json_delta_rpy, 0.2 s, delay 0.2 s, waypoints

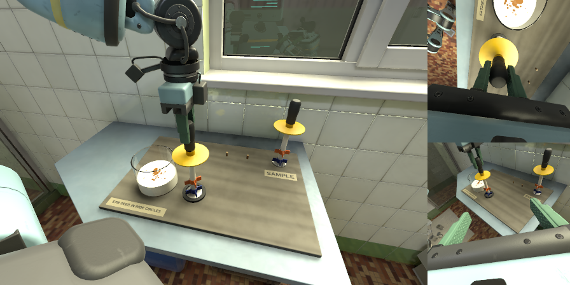R 434 -57 288, 22 89 -39, 98 -21 5, 110. L 434 327 217, 1 0 -100, 87 50 0, 29. Base. Camera 214 58 433, 62 54 -58, 66 -75 0

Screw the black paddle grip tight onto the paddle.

{"left": {"position": {"x": -0.1, "y": 0.0, "z": -4.0}, "rotation": {"roll": 0.0, "pitch": 0.0, "yaw": -4.8}, "grip": 0.21}, "base": {"forward": 0.0, "left": -0.2, "turn_left": 0.0}}
